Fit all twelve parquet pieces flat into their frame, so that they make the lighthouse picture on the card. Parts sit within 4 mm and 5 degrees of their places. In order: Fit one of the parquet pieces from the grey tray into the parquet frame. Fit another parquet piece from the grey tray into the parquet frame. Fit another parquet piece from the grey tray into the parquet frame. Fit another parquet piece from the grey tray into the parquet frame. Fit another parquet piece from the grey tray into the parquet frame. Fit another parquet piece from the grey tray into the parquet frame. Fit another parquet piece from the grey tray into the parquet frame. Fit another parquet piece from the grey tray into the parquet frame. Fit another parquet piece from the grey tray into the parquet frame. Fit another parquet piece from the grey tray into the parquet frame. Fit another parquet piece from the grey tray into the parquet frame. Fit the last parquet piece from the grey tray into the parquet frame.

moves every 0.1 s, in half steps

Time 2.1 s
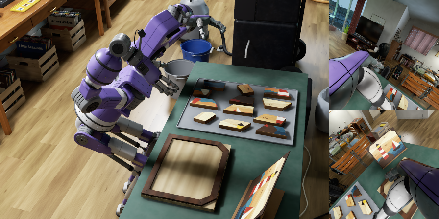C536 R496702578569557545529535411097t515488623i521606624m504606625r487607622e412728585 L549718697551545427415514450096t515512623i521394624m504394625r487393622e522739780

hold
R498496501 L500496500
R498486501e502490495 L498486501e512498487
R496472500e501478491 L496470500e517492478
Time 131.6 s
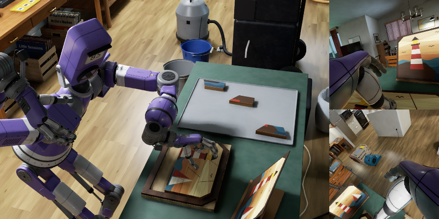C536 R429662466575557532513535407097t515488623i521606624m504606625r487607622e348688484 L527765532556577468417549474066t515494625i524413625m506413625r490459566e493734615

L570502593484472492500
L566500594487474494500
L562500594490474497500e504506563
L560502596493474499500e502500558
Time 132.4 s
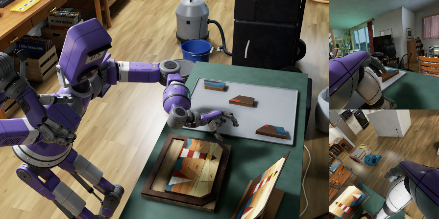C536 R429662466575557532513535407097t515488623i521606624m504606625r487607622e348688484 L553765573566573482434545440066t515494625i524413626m506413625r490459566e494736641

L548504603500474517500e493490548
L546504604500474522500e493488542
L542504604500474526500e492488540
L535504598499474529500e492490533
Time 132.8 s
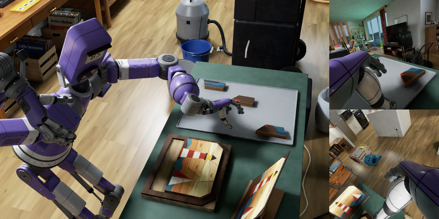C536 R429662466575557532513535407097t515488623i521606624m504606625r487607622e348688484 L562767596556582493441535428066t515494625i524413625m506413625r490459566e492734650

L529506594499474530500e495488524
L523506588498476533500e495486519
L518506581498478533500e498486512
L510506572498478533500
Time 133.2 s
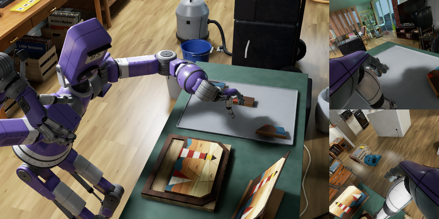C536 R429662466575557532513535407097t515488623i521606624m504606625r487607622e348688484 L567768614537593500448521417066t515494625i524413625m506413625r490459566e491731655

L504508568499478535500
L496508560498480533500
L487508553498480533500
L479510543497482529500
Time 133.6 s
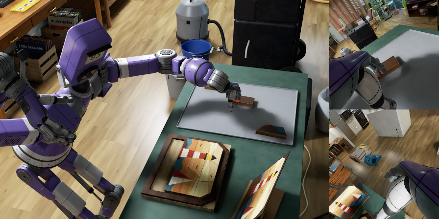C536 R429662466575557532513535407097t515488623i521606624m504606625r487607622e348688484 L565771628512599502457507410066t515494625i524413625m506413625r490459566e492730654

L476510531497486525500
L484506519500490515500
L494502507
hold
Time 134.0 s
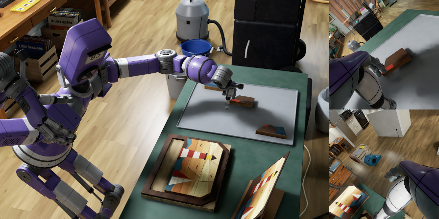C536 R429662466575557532513535407097t515488623i521606624m504606625r487607622e348688484 L561772632500600501464501407066t515494625i524413625m506413625r490459566e492729654

hold
hold
B503505500
B508512500
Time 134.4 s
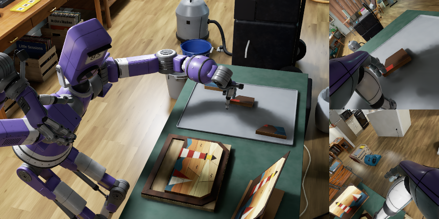C536 R430662466576557532513535407097t515488623i521606624m504606625r487607622e348688485 L562771632501600502464502407066t515494625i524413625m506413625r490459566e492729654

B513521500
B516527499
B519531499
B520531499
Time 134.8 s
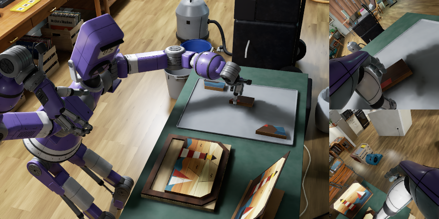C536 R440662476576557532513535407097t515488623i521606624m504606625r487607622e357688493 L572772641500600502464502407066t515494625i524413625m506413625r490459566e501729662

B519530500
B515524500
B510517500
B505508500
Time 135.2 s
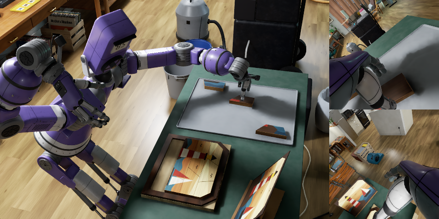C536 R449662483575557532513535407097t515488623i521606624m504606625r487607622e367688501 L581772649500600501464501407066t515494625i524413625m506413625r490459566e511729670

hold
L497498497
hold
hold
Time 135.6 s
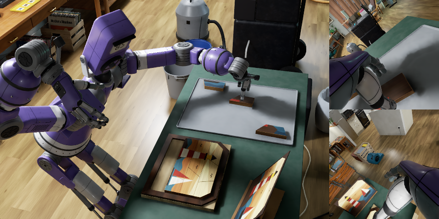C536 R448662482576557532513535407097t515488623i521606624m504606625r487607622e367688501 L580772648500600502463502407066t515494625i524413625m506413625r490459566e511729670

hold
hold
hold
L498514501
L498530501t500497500i500502500m500503500
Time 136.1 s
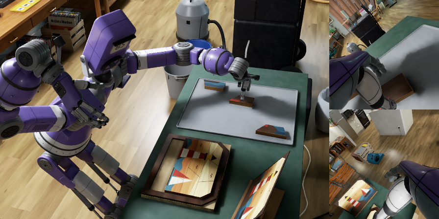C536 R449662482576557532513535407097t515488623i521606624m504606625r487607622e367688501 L580773648500600502464502407066t515494625i524413625m506413625r490459566e511730670

L499538503t500495500i500505500m500505500
L498534501m500505500
L500524500t499496500i500505500m500505500
L500516500t499496500i500505500m500505500
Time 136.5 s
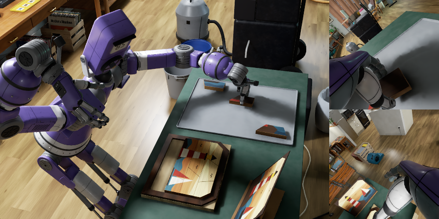C536 R449662483576557532513535407097t515488623i521606624m504606625r487607622e367688501 L580780648500600502464502407056t515489625i524418626m506418625r490459566e511733671

L500508500t500496500i500505500m500505500
Lt500496500i500505500m500502500
Li500502500
Lt501488499i499505500m500505499r500500498
Lt501480497i499509499m500509498r500500497
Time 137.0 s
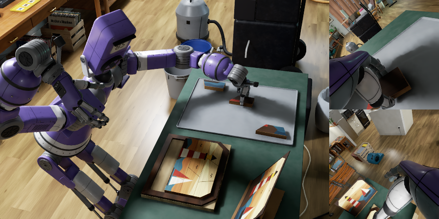C536 R449662482576557532513535407097t515488623i521606624m504606625r487607622e367688501 L580781648500600502464502407051t515487625i524421626m506421625r490459566e511734671

L500494500t501478496i499510498m500511497r500500497
L500484500t501477496i499513498m500512497r500500497
L500466500m500513497r500500497
L502456499499502498500t502478496r500500497
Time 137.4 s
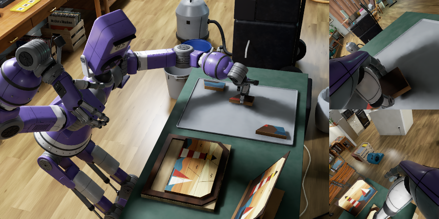C536 R449662483575557532513535407097t515488623i521606624m504606625r487607622e367688501 L580777648500600502464502407049t515486624i524422625m506422625r490459561e511732671

L507460497500516496500t502477496i499512498r500500497
L512472493501530493500
L514482492501536491500m499512497r500499497
L513486490500538489500e486492536
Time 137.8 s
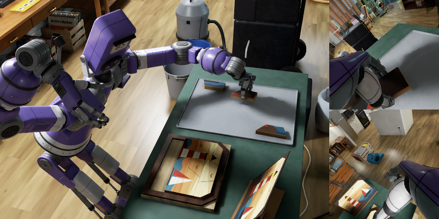C536 R449662483575557532513535407097t515488623i521606624m504606625r487607622e367688501 L582771647505600502448504415049t515486625i524422625m506422625r490459558e510730675

L509486490502538488500e486492536
L506486489504538488500r500499499e487492533
L506486489504538488500
L506484489504538488500
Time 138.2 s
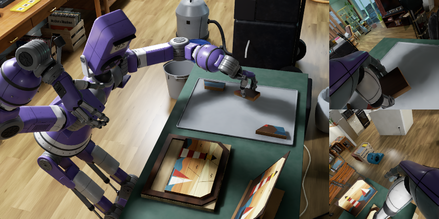C536 R449662482576557532513535407097t515488623i521606624m504606625r487607622e367688501 L585768645514599501427511432049t515486625i524422625m506422625r490458556e507729682

L504486488504536490500
L503488486504536490500
L501488487504536490500
L500488485506536489500
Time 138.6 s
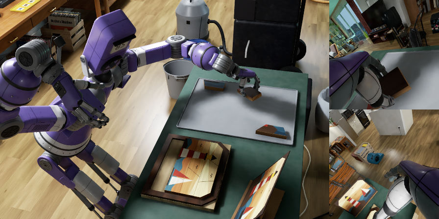C536 R449662482575557532513535407097t515488623i521606624m504606625r487607622e367688501 L586765642522598500413519454049t515486625i524422625m506422625r490457556e504729688

L498488486507538486500
L498490486506536489500
L497490486506536489500
L496490484508536488500
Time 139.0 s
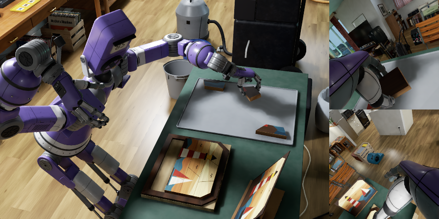C536 R449662483576557532513535407097t515488623i521606624m504606625r487607622e367688501 L586763639530595499406529480049t515486625i524422625m506422625r490457556e500730694

L496490484510536487500e482494525
L495490483511536489500
L493490483511536489500
L493490483511536489500
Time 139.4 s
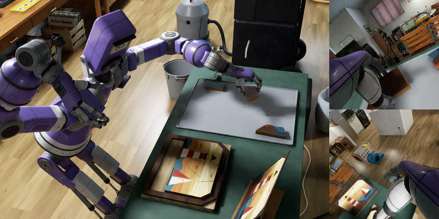C536 R449662482575557532513535407097t515488623i521606624m504606625r487607622e367688501 L585761635537593497408537507049t515486625i524422625m506422625r490457556e497729698

L491492484511536489500
L491492482511536489500
L491492482513534488500
L490492480513534488500
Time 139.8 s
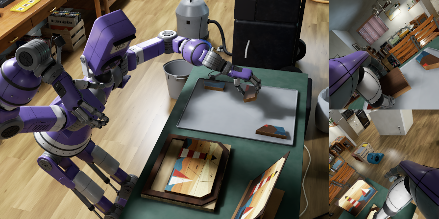C536 R449662483575557532513535407097t515488623i521606624m504606625r487607622e367688501 L583759632544590495416543534049t515486625i524422625m506422625r490457556e494729701

L487492479513536488500
L488492481513536488500
L488492481514534488500e494486507
L487492479515534490500
